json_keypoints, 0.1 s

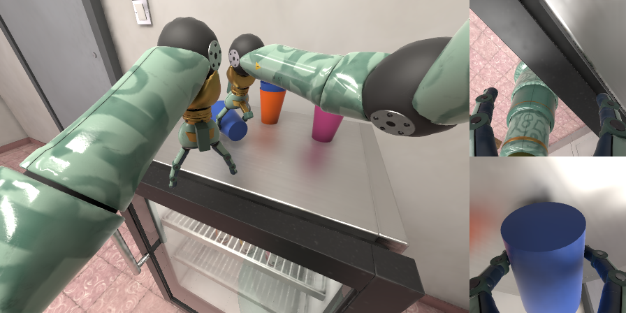R 534 -171 52, 37 6 -93, -14 99 0, 56, tips 0 -34 96, 0 33 97. L 353 -63 55, 0 0 -100, 0 -100 0, 83, tips 0 50 96, 0 -49 97. Camera 116 -30 249, 78 -28 -56, -34 -94 0
{"right": {"points": [489.5, -177.3, 162.9, 539.4, -208.4, 51.6, 528.5, -133.0, 51.7], "thumb": [0.0, -34.5, 96.4], "index": [0.0, 32.7, 96.8]}, "left": {"points": [352.8, -62.8, 174.6, 352.6, -114.1, 54.5, 352.5, -10.9, 54.7], "thumb": [0.0, 49.6, 96.4], "index": [0.0, -49.3, 96.7]}}

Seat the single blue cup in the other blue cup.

{"right": {"points": [439.5, -195.5, 164.9, 487.6, -220.4, 53.5, 480.4, -159.4, 53.7], "thumb": [0.0, -24.6, 96.3], "index": [0.0, 19.1, 95.9]}, "left": {"points": [352.3, -63.2, 174.7, 352.2, -114.7, 54.7, 352.1, -11.5, 54.8]}}
